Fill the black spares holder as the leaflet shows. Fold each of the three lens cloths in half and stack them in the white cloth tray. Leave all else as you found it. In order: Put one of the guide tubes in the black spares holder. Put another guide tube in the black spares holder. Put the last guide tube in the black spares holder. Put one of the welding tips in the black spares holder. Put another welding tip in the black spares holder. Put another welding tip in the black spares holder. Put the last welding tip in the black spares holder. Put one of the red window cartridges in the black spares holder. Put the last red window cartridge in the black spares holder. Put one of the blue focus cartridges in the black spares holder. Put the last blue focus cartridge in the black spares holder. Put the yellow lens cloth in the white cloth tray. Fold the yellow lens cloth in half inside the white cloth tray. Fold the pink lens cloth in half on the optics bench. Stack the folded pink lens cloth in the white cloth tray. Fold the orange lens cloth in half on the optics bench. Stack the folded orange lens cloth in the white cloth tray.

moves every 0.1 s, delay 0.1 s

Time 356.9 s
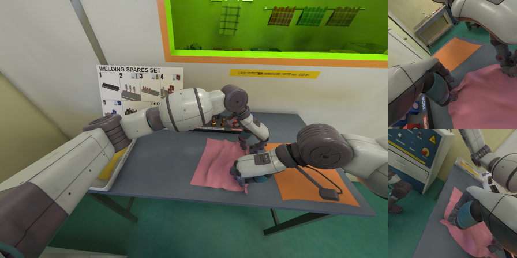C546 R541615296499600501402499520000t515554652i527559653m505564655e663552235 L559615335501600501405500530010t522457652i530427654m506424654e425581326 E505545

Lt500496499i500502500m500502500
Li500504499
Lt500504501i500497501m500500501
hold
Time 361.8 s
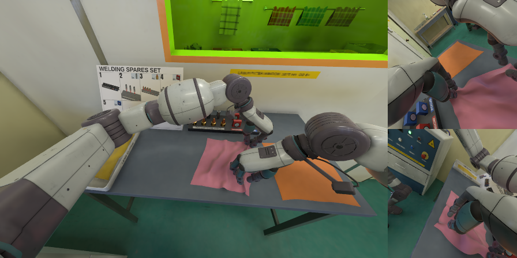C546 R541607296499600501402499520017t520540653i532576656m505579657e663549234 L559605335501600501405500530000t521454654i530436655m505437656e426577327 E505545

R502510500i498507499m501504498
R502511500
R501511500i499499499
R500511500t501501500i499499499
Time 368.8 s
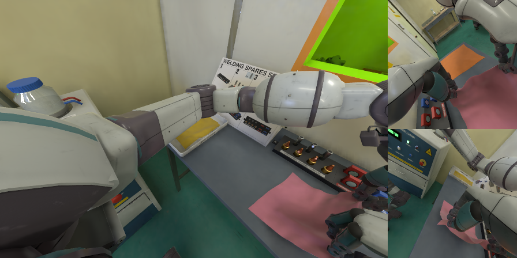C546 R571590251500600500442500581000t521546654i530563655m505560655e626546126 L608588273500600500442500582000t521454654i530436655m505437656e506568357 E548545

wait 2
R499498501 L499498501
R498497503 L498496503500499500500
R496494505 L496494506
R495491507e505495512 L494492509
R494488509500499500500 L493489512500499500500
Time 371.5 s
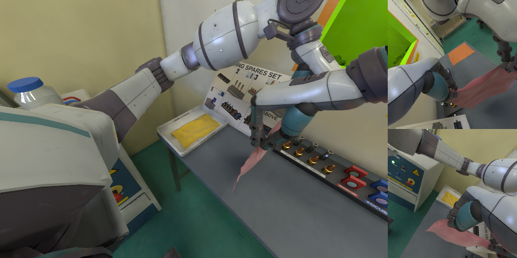C546 R534557299500600499435501576000t521546654i530563655m505560655e634527205 L570556325501600500435500576000t521454654i530436655m505437656e459553375 E548545

R474500529 L473500531
R474500530 L473501530
R474500530 L473500531
R474500530e482492536 L473499531e471495499
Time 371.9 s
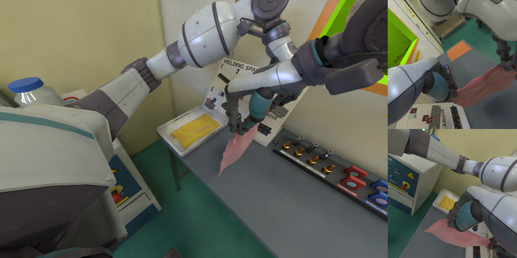C546 R524558311500600499435501576000t521546654i530563655m505560655e628525222 L560556338501600500435500576000t521454654i530436655m505437656e446553375 E548545

R474500529 L473500531e471495498
R475499529 L474500530e473495498
R476499528 L475500529500500501500
R478500526 L477500527
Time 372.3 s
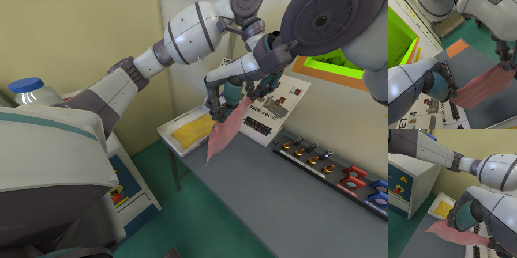C546 R514558323500600499435501576000t521546654i530563655m505560655e621522236 L549557351501600500435501576000t521454654i530436655m505437656e434552375 E548545

R480500523 L479499524
R483500519 L482500520
R486500516 L485500518
R488500513e489495513 L488500514
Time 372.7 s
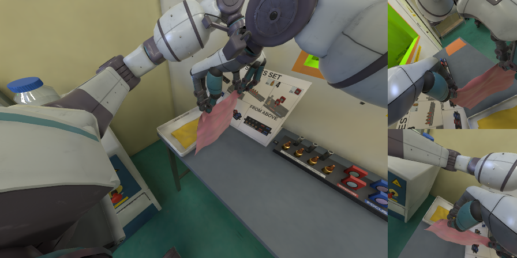C546 R505557332500600499435501576000t521546654i530563655m505560655e614522247 L540556361500600500435500576000t521454654i530436655m505437656e426551374 E548545

R491500511 L491500511
R494500508 L493500508
R496500505 L495500505
R498500503
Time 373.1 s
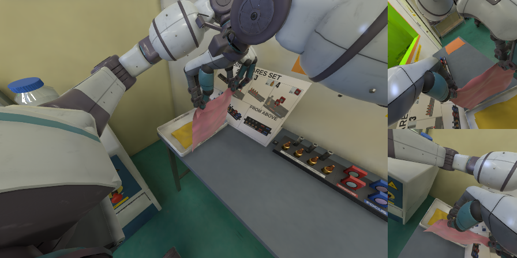C546 R502558337500600500436501576000t521546654i530563655m505560655e611521251 L536557366500600500435500576000t521454654i530436655m505437656e423551373 E548545

R499499501
L500500500
hold
hold
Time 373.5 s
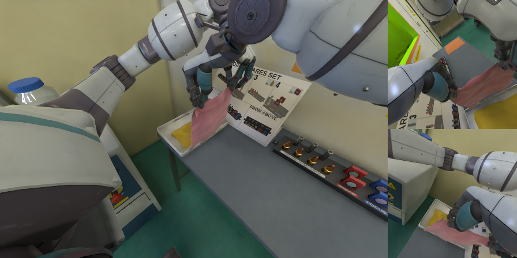C546 R501558338500600500436500576000t521546654i530563655m505560655e610521252 L536556366500600500435500576000t521454654i530436655m505437656e422551373 E548545

hold
hold
hold
hold
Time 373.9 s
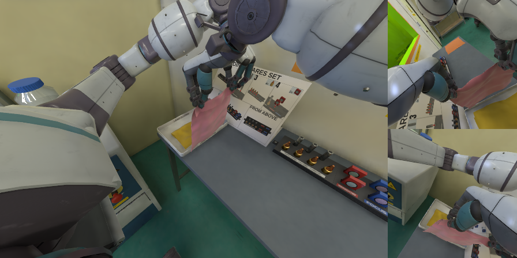C546 R501558338500600500436500576000t521546654i530563655m505560655e610521252 L536556366500600500435500576000t521454654i530436655m505437656e422551373 E548545

hold
hold
hold
hold
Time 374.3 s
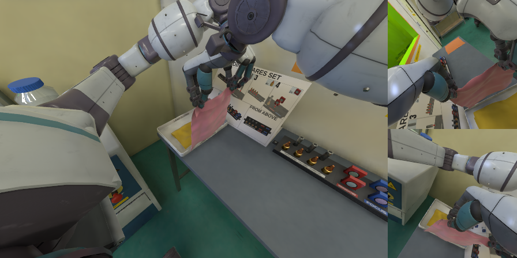C546 R501558338500600500436500576000t521546654i530563655m505560655e610521252 L536556366500600500435500576000t521454654i530436655m505437656e422551373 E548545

hold
hold
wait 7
R499500501 L499500501
R498501503 L498501503
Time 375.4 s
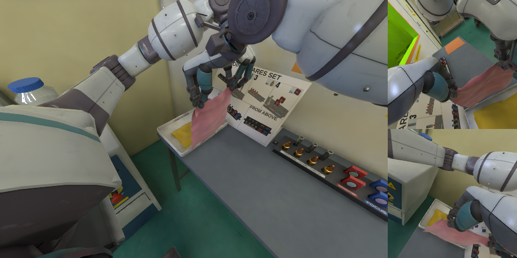C546 R501558338500600500436500576000t521546654i530563655m505560655e610521252 L536556366500600500435500576000t521454654i530436655m505437656e422551373 E548545

R496501506 L496501505
R494501508 L494502507
R492503509 L492504509
R491506510 L492508509
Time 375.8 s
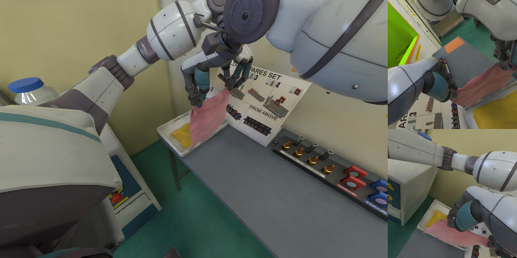C546 R499558341500600500436500576000t521546654i530563655m505560655e608521255 L534557369500600500435500576000t521454654i530436655m505437656e420551373 E548545

R492511509 L493512508
R494514507 L495515506
R494515507 L494515507
R493514508 L493513509e489500497
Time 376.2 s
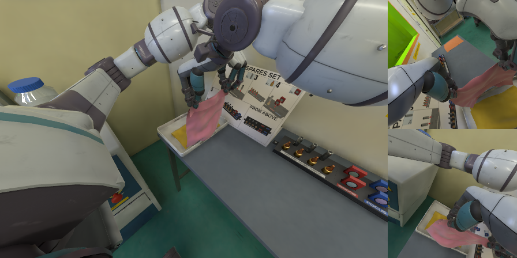C546 R496563344500600500435500576000t521546654i530563655m505560655e606523258 L531562371500600500435500576000t521454654i530436655m505437656e418552372 E548545

R492512510 L490511511e488498497
R490511511e490502510 L490509511
R490510511e490502510 L490510511
R490510511e490503510 L491510511
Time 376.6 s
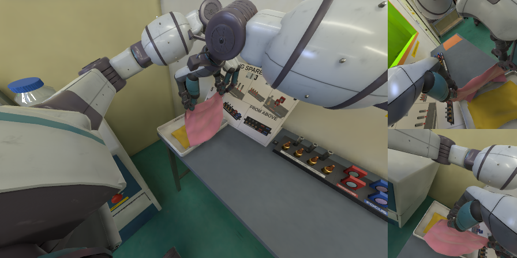C546 R493568348500600500435500576000t521546654i530563655m505560655e603526261 L528567376500600500435500576000t521454654i530436655m505437656e414552371 E548545

R491512511e490505510 L490513510
R490511511e492494507 L491512510500501500500
R491512510e490486507 L491512510
R491513510e490489507 L491511510
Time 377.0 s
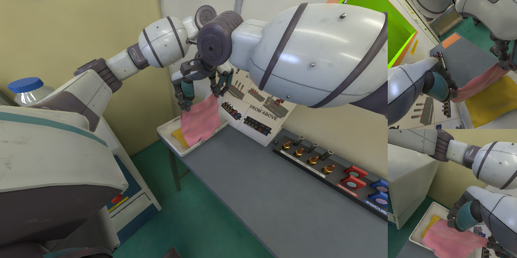C546 R489572352500600500435500576000t521546654i530563655m505560655e599525265 L524571380500600500435500576000t521454654i530436655m505437656e410551369 E548545

R491511511e490497508 L491510511
R492513510500500501500 L490513510
R491513510 L491513510
R491512511 L492511511
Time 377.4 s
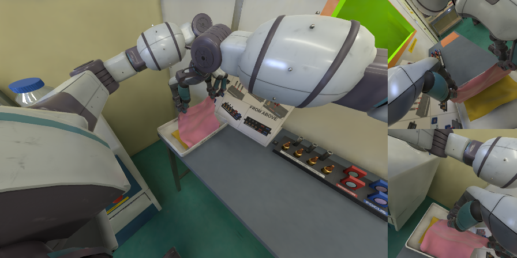C546 R485578357500600500435500576000t521546654i530563655m505560655e594525269 L520577385500600500435501576000t521454654i530436655m505437656e406552368 E548545

R491512510 L491512510
R491512510 L491512510501500501500
R491512510 L491512510
R492513510 L492512510
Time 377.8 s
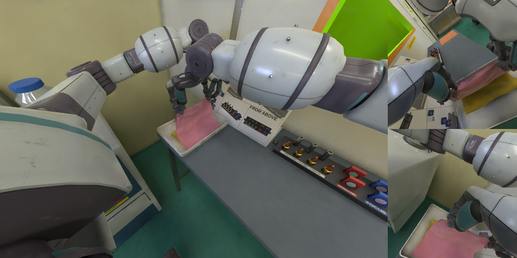C546 R482582361500600500435500576000t521546654i530563655m505560655e591527272 L517581388500600500435500576000t521454654i530436655m505437656e405553367 E548545

R493513510 L492513509500500500500
R492512509 L493511508
R493510507 L493509507
R495508506e494511505 L494508506
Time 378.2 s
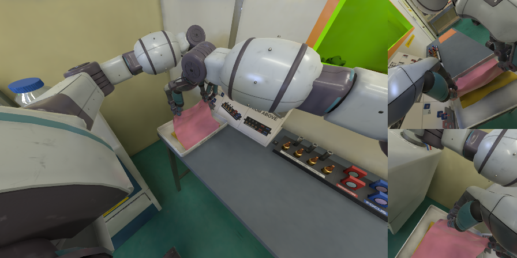C546 R479587364500600499435500576000t521546654i530563655m505560655e587531275 L514586392500600500435500576000t521454654i530436655m505437656e403553366 E548545

R497505504e495511504 L496506505
R498504503e498507502 L498504503
hold
hold
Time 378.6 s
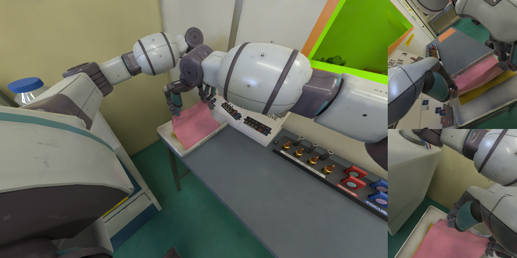C546 R477589366500600500435500576000t521546654i530563655m505560655e585533276 L512588394500600500435500576000t521454654i530436655m505437656e402553366 E548545

hold
L500500500
hold
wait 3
R500497499 L500497499
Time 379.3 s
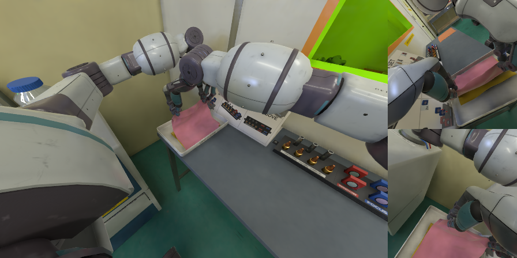C546 R477589366500600500435500576000t521546654i530563655m505560655e585533276 L512587394500600500435500576000t521454654i530436655m505437656e402553366 E548545

R501493498 L501493498
R502488497 L503488497
R504484495 L504484496
R505481494 L505481494e504495502
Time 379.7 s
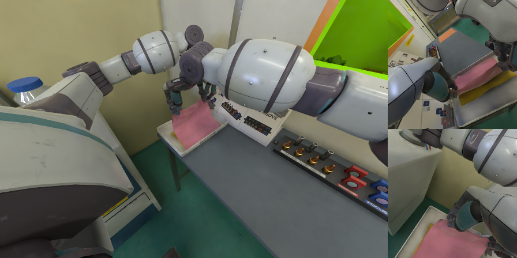C546 R478586365500600500435500576000t521546654i530563655m505560655e586532276 L513585393500600500435500576000t521454654i530436655m505437656e402553366 E548545

R505479493500499500500 L506480493e506494503
R505479492 L507479493e506495503
R506480492e507479493 L507480492499500500500
R507481492e507468491 L507481492
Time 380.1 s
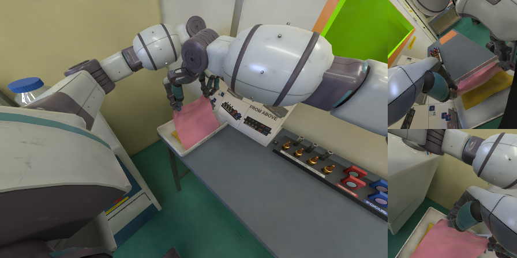C546 R480578363500600500435500576000t521546654i530563655m505560655e588529274 L515578391500600500435499576000t521454654i530436655m505437656e404552367 E548545

R506482493e505471492 L507484492
R505487494 L505487494
R504491496 L504491496
R502497498499500500500
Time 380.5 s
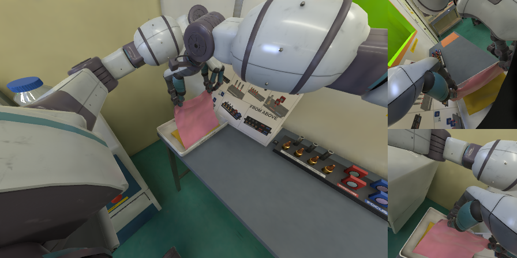C546 R482571360500600500435500576000t521546654i530563655m505560655e591518271 L518570388500600500435500576000t521454654i530436655m505437656e407551369 E548545

L501499500
hold
R500500500
hold
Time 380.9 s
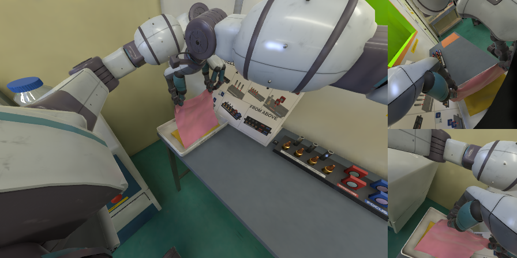C546 R482570359500600500435500576000t521546654i530563655m505560655e591518270 L518569387500600500435500576000t521454654i530436655m505437656e407550369 E548545

hold
hold
hold
R501499499 L501498499
R502498497 L503496496
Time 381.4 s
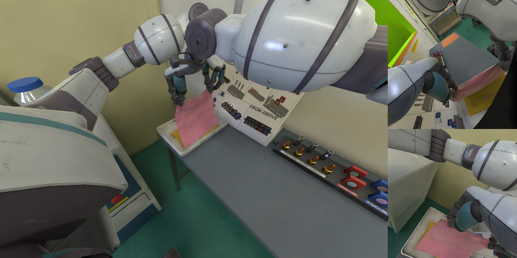C546 R483570359500600500435500576000t521546654i530563655m505560655e591518270 L518569387500600500435500576000t521454654i530436655m505437656e407551369 E548545

R505497494 L506493493
R506496493 L508491491
R508495492 L510489490
R508495491 L510488489500499500500
